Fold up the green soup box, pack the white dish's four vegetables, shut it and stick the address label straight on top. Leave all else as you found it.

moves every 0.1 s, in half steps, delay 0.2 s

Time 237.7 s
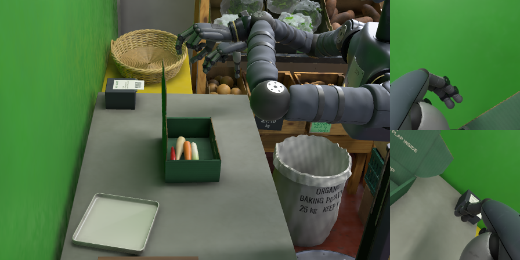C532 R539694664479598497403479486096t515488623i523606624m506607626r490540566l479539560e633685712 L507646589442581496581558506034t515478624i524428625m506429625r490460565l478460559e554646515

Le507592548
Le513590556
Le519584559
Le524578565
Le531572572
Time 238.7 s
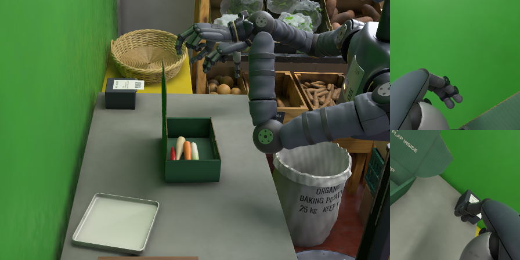C532 R539694664479598497403479486096t515488623i523606624m506607626r490540566l479539560e633684712 L507646589442581496581558506034t515478624i524428625m506429625r490460565l478460559e568688549

L500500500
hold
hold
hold
hold
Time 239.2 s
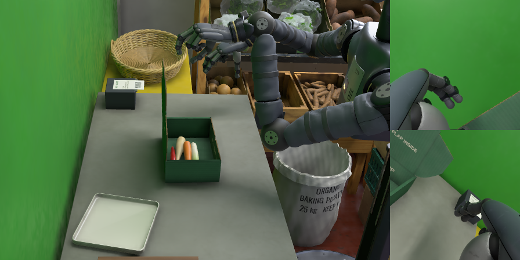C532 R539694664479598497403479486096t515488623i523606624m506607626r490540566l479539560e633685712 L507646589442581496581559506034t515478624i524428625m506429625r490460565l478460559e572691557

hold
hold
hold
L472514496e488498473
L442528494e474494445
L431534490e470488435
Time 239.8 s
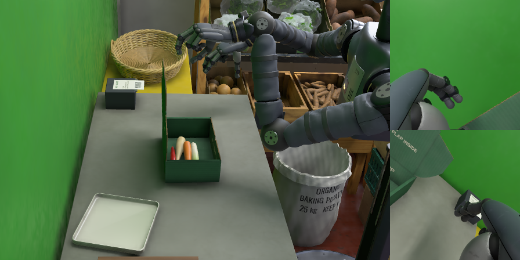C532 R540694665479598497403479486096t515488623i523606624m506607626r490540566l479539560e633685712 L505647589441581495581559506034t515478624i524428625m506429625r490460565l478460559e571690554

L435530492e474486442
L462516494e484488465
L490504498
L501498501
hold
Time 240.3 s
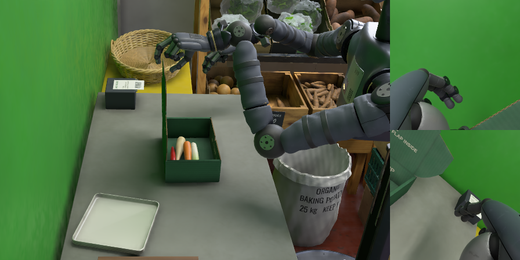C532 R539694664479598497403479486096t515488623i523606624m506607626r490540566l479539560e633685712 L492653587442581495581558506034t515478624i524428625m506429625r490460565l478460559e566688543

hold
hold
L501520499t500495500i500505500m500504500e501506483
L503538500e501512466
L500548500t500495500i500506500m500504500e500514459
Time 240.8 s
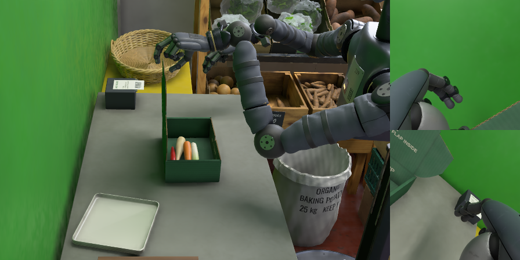C532 R539694664479598497403479486096t515488623i523606624m506607626r490540566l479539560e633685712 L492654587442581496581559506032t515477624i524429626m506430625r490460565l478460559e566688542

L499548499t500496500i500506500m500504500e500512462
L500540500t500496500i500506500m500504500e501508469
L501526501t500496500i500506500m500504500e501502477
L503512500t500496500i500506500m500504500e498498483
L501504499t500496500i500506500m500504500e495494488
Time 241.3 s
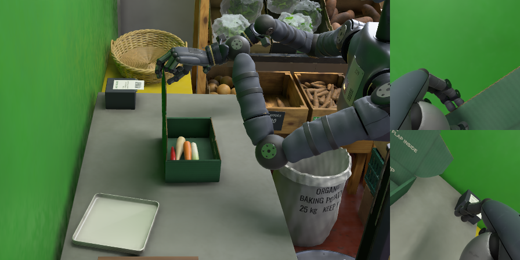C532 R539694664479598497403479486096t515488623i523606624m506607626r490540566l479539560e633684712 L492665587441581495581559506018t515470624i524438626m506436625r490460565l478460559e566691533

Lt500496500i500506500m500504501e496494493
Lt500496500i500507499m500504500
L508500500500500506500t499500500i499501499m500505500
L520502501498500513500m500506500
L531508501496500520500m500505500
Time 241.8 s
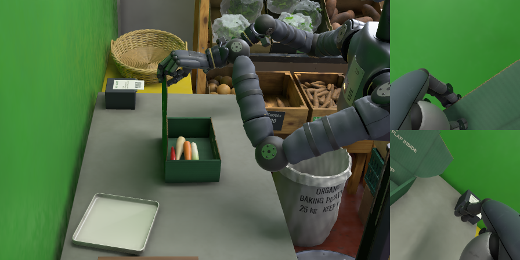C532 R539694664479598497403479486096t515488623i523606624m506607626r490540566l479539560e633684712 L492666587441581496580559506008t515467625i525445626m506442625r490460565l478460559e566690531

L537510501498500527500t500498500i500501500m500501500
L538518503499500534500t501493498i500504499m500501498
L537526501497500538500t501488496i499507497m499503497r500500498l501500498
L531534501496500539500t501486495i498510496m499506496r500500497e531536460
L521544502497500541500t501488496l501499497e530532462
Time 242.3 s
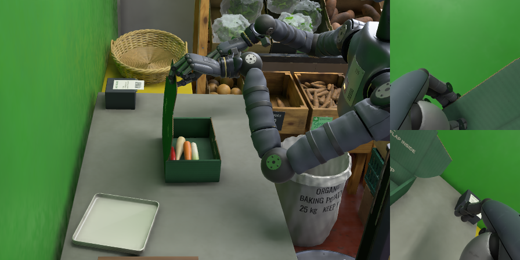C532 R540694664479598497403479486096t515488623i523606624m506607626r490540566l479539560e633684712 L501668588423564494564577505005t515464624i524443626m507446625r490460565l478460559e572700524

L511552500496500542500t501491497r500500497e531530463
L504560499496498542500i498510497m500507497r500500497l500500498e538534473
L496564498494498541500t501495499i498509497m500509496l500500498e532530481
L489564500494500538500t501497500r500500497l500500498
L483554499496500534500l500499498
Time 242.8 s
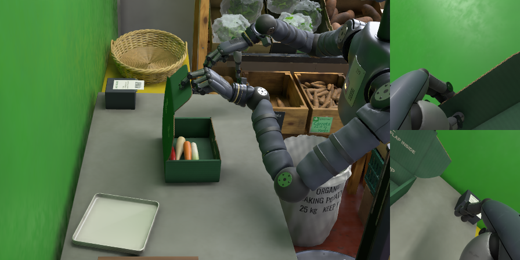C532 R540694664479598497403479486096t515488623i523606624m506607626r490540566l479539560e633685712 L506677588403525492525597502000t515457622i524444625m507444625r490460561l479460555e580707516

L483542499498500527500r500499497l500499498
L486530499498500515500l500499498
L490522498498500507500t501493497l500499498
L492516500r500499499
Lm499507497
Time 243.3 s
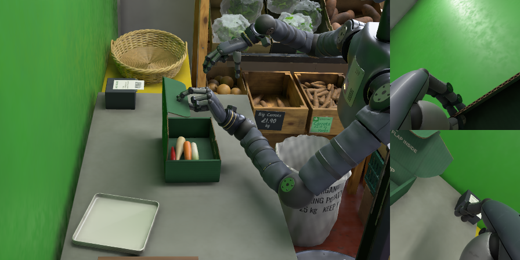C532 R540694664479598497403479486096t515488623i523606624m506607626r490540566l479539560e633685712 L504684588400502492502600500001t516461624i524445625m507444625r490460557l478458552e581708516

Lr499498499
hold
hold
Rt500505501i500497501m500498499 L500508500t500493498
Rt500515502i500485502m500490500 L506504500500500494500t500497499i499503499m500503499
Rt500516501i500483501m500488500 L506498500500500489500t500501500i500499500m500499500
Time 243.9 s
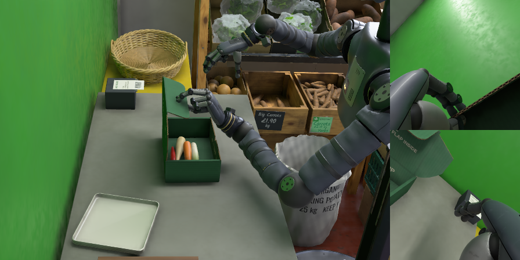C532 R540694664479598497403479486096t515489623i523606624m506606625r490540566l479539560e633685712 L504684588400502492502600500001t515461623i524445625m507444625r490458556l478458551e581708516

Rt500513500i500487500m500488500 L503492500501500483500t500502500i500498500m500498500
Rt500510500i500490500m500488500 L504488502501500480500t500503500i500497500m500497500
Rt499514500i500488500m500488500 L508484500501500483500t500505500i500497500m500497500
Rt500515500i500488500m500488500 L515480502501500483500t500511501i500490500m500490500r500501502l500501501
R496500498497502500500i500489500m500488500 L524476502501500483500t500513501i500485499m499485499r500502506l501502505
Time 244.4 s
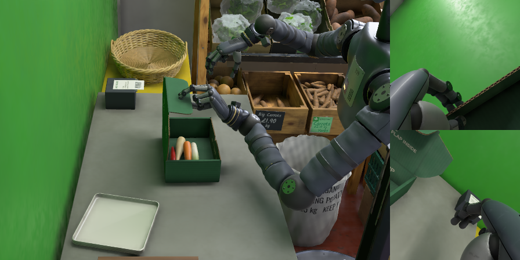C532 R540694664479598497403479486055t515513625i523581625m506585625r490540566l479539560e633685712 L507681588402516493516599501011t515465623i524439626m507439626r490458556l478458551e582709515

R479498495483508499500t500502500i500495500m500489500 L532472503502500485500t500511501i500486499m499485499r500500505l500501503
R458496493469514499500t500502500i500496500m500495500 L541470500502500485500i499493499m499494499r500501503l501502505e503502506
R440494488458520498500t500499500i500499500m501500500 L550472489506500483500i499500500m500501500r500500502l501501504e508506500
R430494486449526498500t500505499i500496499m500499499r500500498l500500499 L552478468515502481500i500503501r500500502l501501504e519512491
R427496483446526498500t500502500i500499500m500498500r500500499 L542496428532504476500t500501500r500500502l500500502e536520459
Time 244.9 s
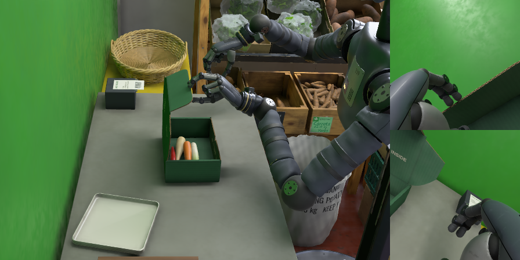C532 R531693662479595479402478500039t515520625i523572625m506574625r490540566l479539560e627690708 L516675588405530494530595503037t515478624i523425625m506425625r490459562l479461557e584711516

R429496482445526499500t500503500i500498500m500497500 L532514391545504469500r500500502e552520427
R429494482445528499500t500499500i500501500r500500501 L527522374552502468500i500501500r500500502l500500501e563516412
R429496482448528499500i500501500 L522524373552498471500r500500502e567510413
R427500480446524501500 L510526387550484481500e562512443
R429504479446520504500 L494528405547476486500e553516475
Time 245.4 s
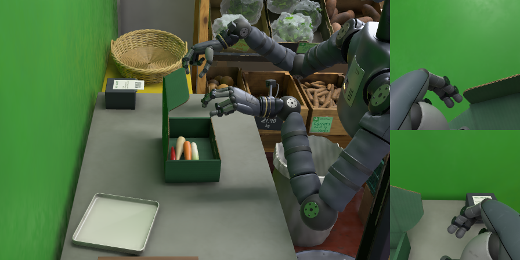C532 R509691655469571437407491536035t515522624i523571625m506572625r490540566l479539559e615702694 L526679558417554515555573541036t515478624i524428626m506427625r490459565l478461560e598715498

R438508481454514507500 L477526428543492479500e547516486
R451510483464508509500 L469520446539518469500e542510483
R457510480470506512500 L468514453539532466500e530492464
R457510477470504514500 L458518452547528468500e512480454
R456514476468502516500 L443526447552516468500
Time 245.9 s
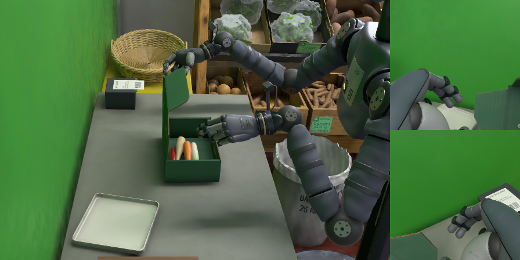C532 R494692649458541419411500546035t515521624i523572625m506572625r490540566l479539559e608710680 L520686542435563543573535558036t515478624i524428626m506428625r490459566l478461560e610717490

R465512483475502512500 L427530459557510480500
R483506494 L414530478560508497500
L421528497553504511500
L434524512543502520500
L458516514526500519500
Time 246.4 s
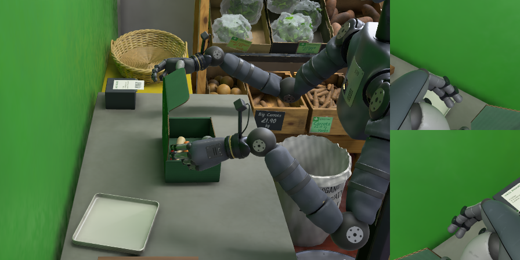C532 R488693646455526415412500547035t515521624i523572625m506572625r490540566l479539559e605713672 L500692536445536575581500559036t515478624i524428626m506428625r490459566l478461560e611717489

L483508511511498509500
L497502506503498503500
hold
hold
hold
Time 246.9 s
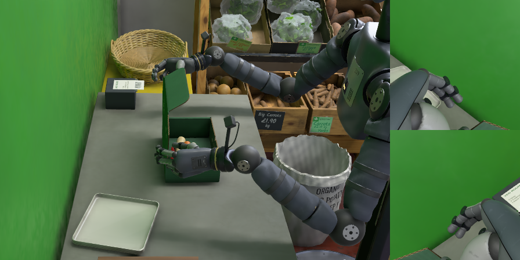C532 R488693646455526415412500547035t515521624i523572625m506572625r490540566l479539559e605713672 L496693538442526578580500560036t515478624i524428626m506428625r490459566l478461560e611720495

L500502503
L500502506
hold
hold
hold
Le498486474
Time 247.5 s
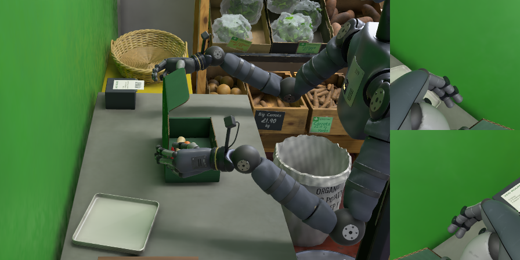C532 R488693646455526415412500547035t515521624i523572625m506572625r490540566l479539559e605713672 L496693539442526578580500560036t515478624i524428626m506428625r490459566l478461560e611720495

L500498500e495472447
Le494464437
Le492460439
Le491456440
Le489456444
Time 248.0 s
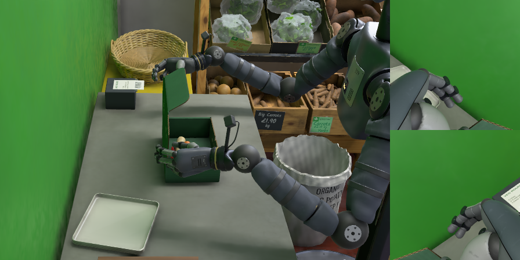C532 R488693646455526415412500547035t515521624i523572625m506572625r490540566l479539559e605713672 L496693539442526577580500560036t515478624i524428626m506428625r490459566l478461560e610713484

Le489458453
Re505488526
Re509474551
Re510466561
Re508464558
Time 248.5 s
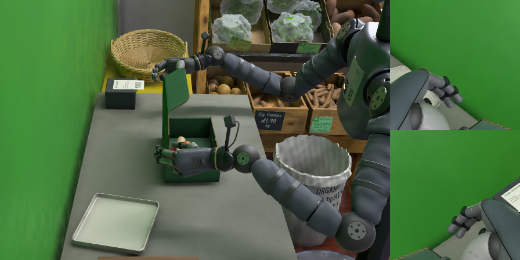C532 R488693646455526415412500547035t515521624i523572625m506572625r490540566l479539559e606710678 L496693539442526578580500560036t515478624i524428626m506428625r490459566l478461560e608705475

Re505462555
Re504458551
Rt500501500i500499500m500499500e502456547 Lt500498500i500503500m500501501
R505500490t500505500i500496500m500495500e502474528 L502500511t500495500i500506500m500504501
R509500475e501502501 L506500530500498500500i500506500
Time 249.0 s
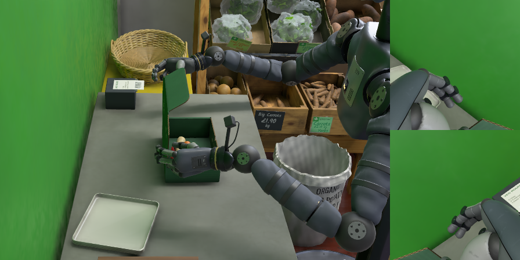C532 R488693646455526415412500547035t515521624i523572625m506572625r490540566l479539559e608700692 L496693539442526578580500560035t515478624i524428626m506428625r490459566l478461560e608705475

R507500461499502501500i500496500m500495500e499518482 L504500543t500495500i500506500m500506500
R505500452t500503500i500496500m500495500 L498500548t500496500i500506500m500506500
R502500458500500500500t500503500i500496500m500495500 L496500542t500496500i500506500m500506500
R501498472t500504500i500496500m500495500 L496500528t500496500i500506500m500506500
R502498485t500504500i500496500m500495500 L498498515t500496500i500506500m500506500
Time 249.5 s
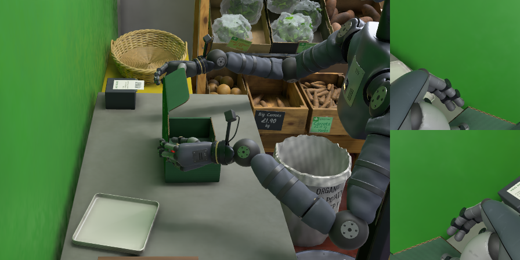C532 R489693636454526415412500547022t515527624i523565625m506564625r490540566l479539559e607703688 L496693549442526577580500560019t515471624i524438626m506436626r490459566l478461560e605711483

R502500493t500504500i500496500m500495500 L500500506t500495500i500506500m500506500
Rt500504500i500495500m500495500 Lt500495500i500507500m500506500
Rt500504500i500495500m500495500 L501500499t500495500i500506499m500506499
Rt499504500i500495500m500495500 Lt499500500i499502499m500506499
Rt499504500i500495500m500495500 Lt501491497i498505498m500503498
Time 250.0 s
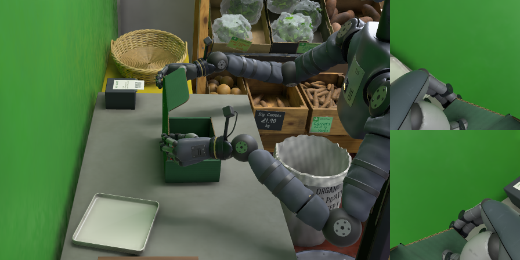C532 R489693634454526415412500547009t516533624i523558625m506556625r490540566l479539559e607704687 L496693551442526577580500560006t515466625i525446626m506445626r490459566l478461560e604711485

R507500499500504500500t500504500i500495500m500499500 L506500503500496500500t502480493i498508497m499506496r500500497l501500497
R516500499500510500500t500499500i500495500 L514500503500490500500t503471487i497513495m499510493
R527502494500516500500t501508497i499497498m499495497r500500499 L525502507500482500500m499511494r500500497e518530535
R537502490500524500500t502518493i498493496m499489494r500500497l500501498 L533502513499474501500t503473488m499512494r500500497l501500497e523540555
R543502485500532500500t503527488i497490494m499485492l501500497 L539504521500468500500t503475489i497511495
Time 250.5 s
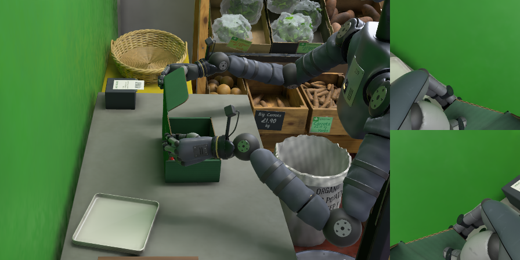C532 R491693635450526417414500552004t515535625i524553626m506554626r490540566l479539559e610709683 L498693551438526574577500564000t515463624i523450625m506447624r490459563l479461557e606715489

R545504478500536500500m499484491r500500497l501500497 L540504528500464500500m500513493r500500497
R541506470500536500500t504523490i498490496m500483491r500500497l501500498e537558395 L537506537500464500500r500499497l500500498e518538595
R535508465499536499500r500500497l500500498e531542401 L531506542500464500500e501522584
R530508459499536499500m501485492r500500497l500500498e522530406 L524506546500464500500i496512495r500499497l500499498e486510573
R524508458497534500500t503523490r500500497l500500498e516522414 L517506547500466500500e476502566
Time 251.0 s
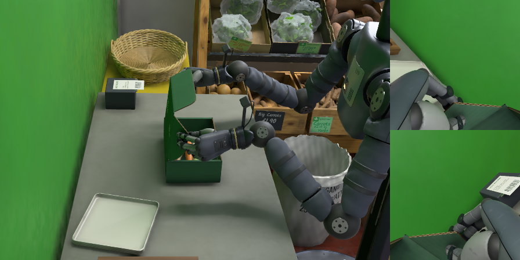C532 R501694631428526436434499575000t515539623i523551624m504553625r490540562l479539556e620724659 L507694556418526552554500584000t516461623i524450625m509448624r490459559l479461554e612725510

R520510460499530501500t501524489m499488493l500501498e513514431 L517508545500470500500e473498553
R521512461500526500500m497488494r500501497l500501498e510508449 L517512542501476499500t501474488i497513494m497510495r500499499l500499499e473494541
R524516470499516499500e512504481 L520518536501486499500e480494516
R525522477e516502515 L522526529e496498498
R526530481m496486492r499501499l500501499e518502537 L522530523t501475489m496513493r499499499l500499499
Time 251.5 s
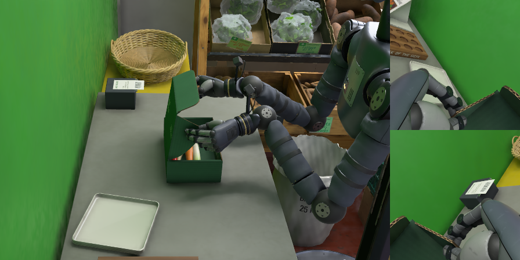C532 R508696624411526462460500592000t517538624i523552625m509553625r491541557l479540552e624728644 L513696564406525524525500597000t517462624i525448626m509447625r490458557l478459552e606724522

R525534485e520500545 L523532522
R522538488t501522490i497487494m497483490r499501499l500501499e518498546 L520536519
R519542491e521498538 L516540515
R516542491e525500524 L512540513
R512538492 L510538510
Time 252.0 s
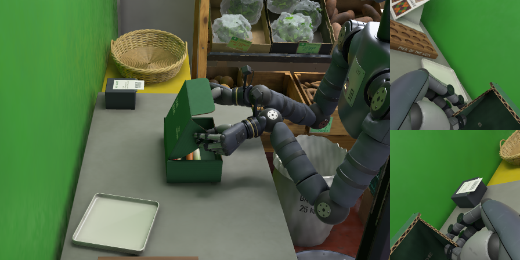C532 R514702623411524462461499592000t516540623i524555625m504553626r490542556l478541551e630728654 L519702566406524523524500597000t517461623i527446626m502448625r490457556l478458551e611726520

R506528492 L504528510t500477489i493518492m503511493
R500520492 L497518511
Rt499522490r500501500
hold
Rt499520491i497488495m499485492 Li490518492m498510494
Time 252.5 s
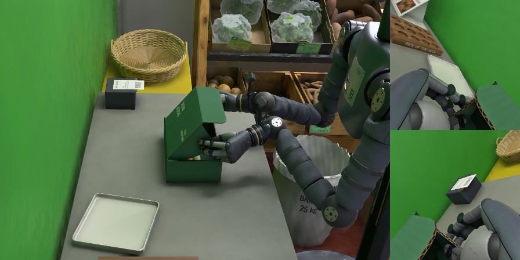C532 R517707624411524462461500592000t516540623i524554625m506554626r490542556l478541551e633728655 L521707565406524523524500597000t518461624i530446626m508448624r490457556l478458551e614727519

R496512493t500509497i499495498m499493497 L497506511
R496514496502492496500t501500500i500501500m502501500r500499500 L497508506499508499500
R497514500502490496500t501499500i500502500m504503501 L500510500499510499500
R497512503500490497500t500497500i500503500m502504500 L501510499500512497500
R498508504499492499500t499496500i500503500m500504500 L500508500500512497500
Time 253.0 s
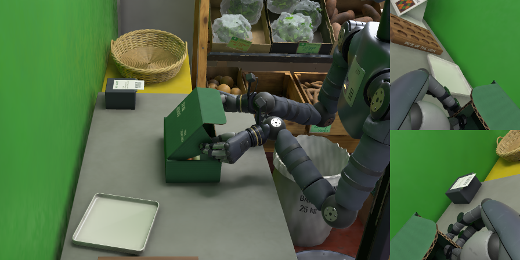C532 R517708624412525460458499591003t517538624i524557625m506555626r490542556l478541551e634728657 L522708565406525525526500597000t517462623i518448625m507448624r490457556l478458551e614727517

R501504504499494499500t499490500i500509500m500513499r500499502l500499502 L500508500500510497500t498476489m498510496
R521496505t499482501i500517500m500523499r500499506l501498505 L500508503
R548488507t499476501i500527499m500527498l500499504
R549474526504500499500t499479501i499522500m500520500e534492537
R529456549507496499500t500487500i499512500m500509500r500500502l500500502e510478564
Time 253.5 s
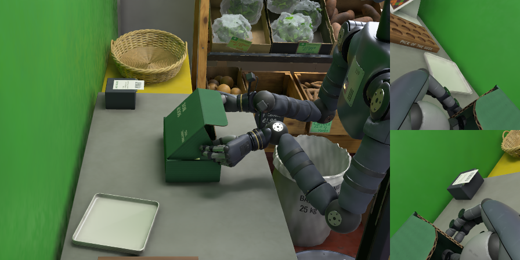C532 R522708625414526456455501589041t515520624i524575625m506578625r490540561l478540555e639727661 L522709564408525529530501595000t516462623i517448625m507448624r490457556l478458551e615727514

R496444572510492499500r500500502e481464588
R469436584513490496500r500500502e458448602 Lt498475489i502517493m498510495
R455426566523482495500r500500502l500500502e435430609
R456416535534472493500r500500502e421412606
R465416497541466489500r500500502e415406587 L499506501t497476489i499515493
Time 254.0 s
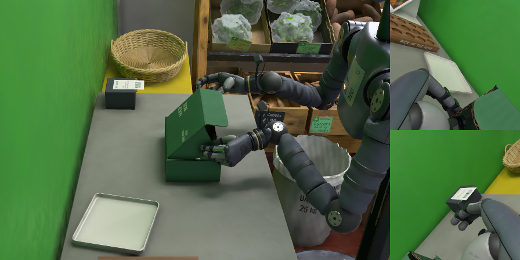C532 R522695641417532453449493586065t515507624i523587625m506587625r490541564l478540557e632715685 L522709565408525530531500595000t516462623i520448626m505448624r490457556l478458551e615727514

R474422466544462489500l501500501e413408559
R481428450547462489500
R484432444547462489500 Lt495476489m501508496
R488444440547460489500l500499501
R494456435547460489500
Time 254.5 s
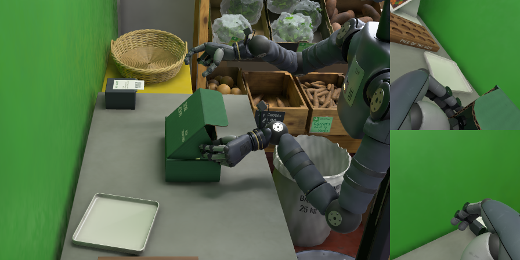C532 R515674635438559448423470557065t515507624i523587625m506587625r490541566l479540559e608692699 L522709565408525530531500595000t516462624i521448626m504449624r490457556l478458551e616727514

R503474427547460489500
R510494420547460489500
R517508416547460489500
R520514413547462489500 Lt494476489i499514494m500509495
R522516412547462489500
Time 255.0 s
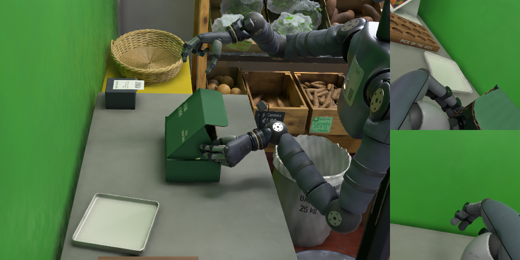C532 R517669614466587465406465504065t515507624i523587625m506587625r490540566l478539560e588678692 L522709565408526530531500595000t516462624i521448626m505449624r490457556l478458551e616727514

R522518412546462490500
R519528420541464492500e449466439 Lt493476489i498512495
R518542431536468491500e461474446
R512550457524480494500
R505552482
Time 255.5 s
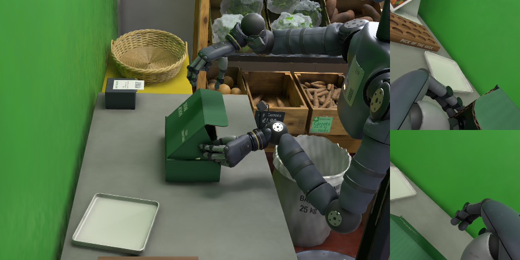C532 R522675595481598493409479464065t515507624i523587625m506587625r490540566l478539560e573669676 L522709565408526530531500595000t516462624i523448626m506449624r490457556l478458551e615727514

R501538499
R500516503
hold
R499500499500500500500
R500500500 Lt497479491i498510496m500508496
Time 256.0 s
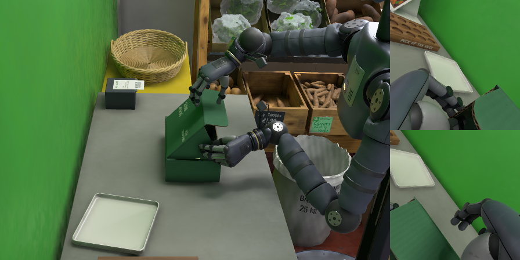C532 R524684591483598499411484457065t515507624i523587625m506587625r490540566l478539560e573672675 L522709565408526530531500595000t516462624i523448626m506449624r490457556l478458551e615727514

R506510500500500503500 Lt496490496i499505498m500504498
R514524503500502506500 Lt500501500i500499500m499500500
R518534505500504508500 Lt499502500i500498500m499498500
R518536505498504510500 Lt499502500i500497500m500496500
R513526502498502507500 Lt499503500i500496500m500496500
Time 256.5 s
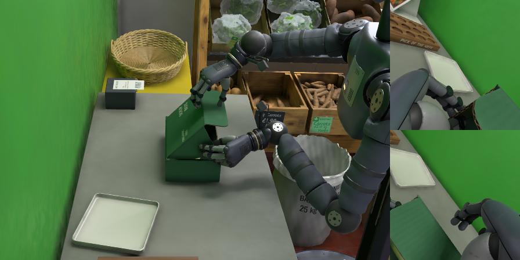C532 R526688592479598499411480458065t515507624i523587625m506587625r490540566l478539560e575675676 L522710565408526530531500595002t517464624i524447626m506448624r490457556l478458551e616727513

Lt499509500i500487500m500489501r500501502l500501501
Ri500499500 L518494499t499510500i500484500m500487501r500502506l501502505
L547488498i500489500m500489501r500501505l500502504e525502488
L553484475492508497500r500501503l501502504e527496453
Ri501498501 L539478445481520491500r500500502l501502503e521480407
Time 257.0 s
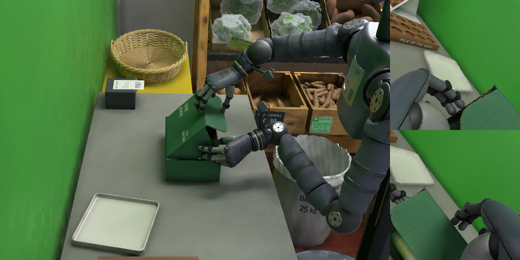C532 R527691592476597498412477459065t515507624i523587625m506587625r490540566l478539560e577677677 L525709565409526531532500595024t515473624i524433626m506435625r490459559l478460554e618727512

L513480428467534482500m500499500r500500502l501501503e502458373
L490482430457546477500r500500502e480432358
Ri500497500 L476486448450552475500r500500502e461414364
Rt499500500 L474488472447554473500r500500502l500500501e446404386
L475488485446556471500r500500502e440398411
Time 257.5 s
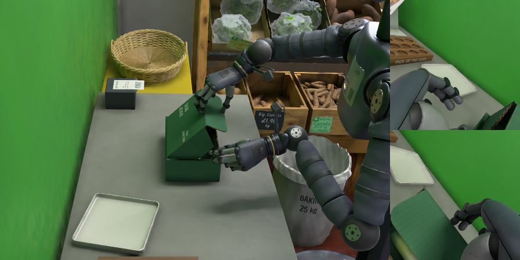C532 R527691592476597498411477459065t515507624i524587626m506587625r490540566l478539560e577678678 L530705550428552546563521575030t515476624i524431626m506431625r490459563l479462558e616713480

L475490488446556471500l500499501e442398431
L476492489446556471500e441404451
Rt500501500 L475492491446556471500r500501501
L475492493446558471500
L473492495446558471500
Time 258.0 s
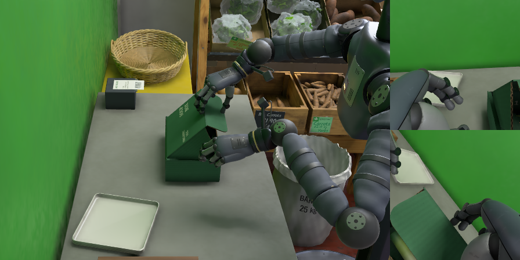C532 R528691592476597499411477459065t515506624i524586626m506587625r490540566l478539560e577678677 L524704546470588536595525520030t515476624i524431626m506431625r490459566l478461559e600688464

L463498499447560475500
L447502505453564478500
L422508513461570484500
L397514522472574490500
L390518531480574496500
